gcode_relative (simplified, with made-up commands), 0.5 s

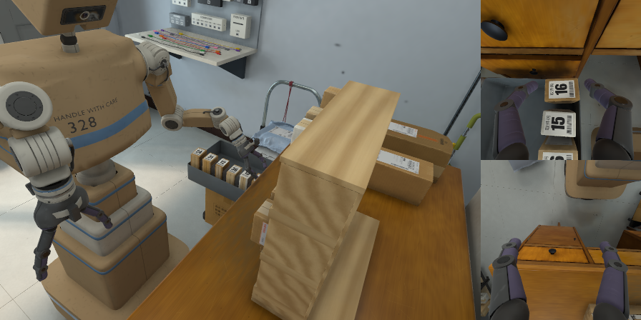R 349 -279 406, 0 0 -100, 0 100 0, 126, tips 0 -74 146, 0 74 147. L 429 467 169, 70 4 -72, 5 -100 -1, 77, tips 0 47 146, 0 -46 146. Base. Camera 786 -456 915, -36 73 -58, 86 50 8

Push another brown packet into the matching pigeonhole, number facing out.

T2 G91 G1 X0.7 Y-0.3 Z-50.6 A0.0 B0.0 C0.0 S63.3
T2 M100 (thumb) 0.0 -9.2 0.0
T2 M100 (index) 0.0 9.3 0.0
